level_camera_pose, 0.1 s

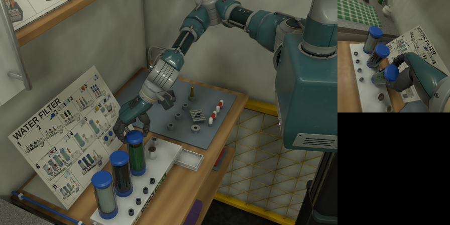R -119 770 816, 0 100 0, -95 0 -30, 50, tips 14 15 124, 24 80 125, 7 80 125, -10 43 56, -22 41 51. Base. Camera 962, -1 64 77, 100 2 0
R470692454500600500405500470050t500500500i500500500m500500500r500500500l500500500 B500500500

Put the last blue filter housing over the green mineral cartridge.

R470692454500600499401500512035t502526494i498487498m500486497
